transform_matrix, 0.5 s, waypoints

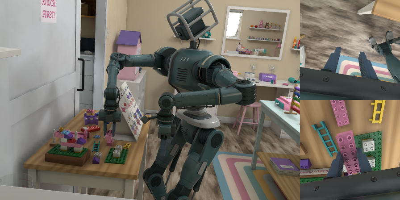R 487 -23 92, 0 0 -100, -87 50 0, 30. L 414 367 154, -1 1 -100, -53 -85 0, 42. Base. Camera 1039 1290 638, -49 -83 -24, -87 49 8
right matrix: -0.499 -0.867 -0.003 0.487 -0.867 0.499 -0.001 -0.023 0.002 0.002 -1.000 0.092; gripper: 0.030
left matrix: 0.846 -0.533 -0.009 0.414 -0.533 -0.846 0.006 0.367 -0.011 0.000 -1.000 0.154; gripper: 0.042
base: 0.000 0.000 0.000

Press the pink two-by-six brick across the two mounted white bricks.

right matrix: -0.534 -0.846 -0.003 0.469 -0.846 0.534 -0.001 0.045 0.002 0.002 -1.000 0.062; gripper: 0.002
left matrix: 0.846 -0.533 -0.009 0.414 -0.533 -0.846 0.005 0.367 -0.010 0.001 -1.000 0.153
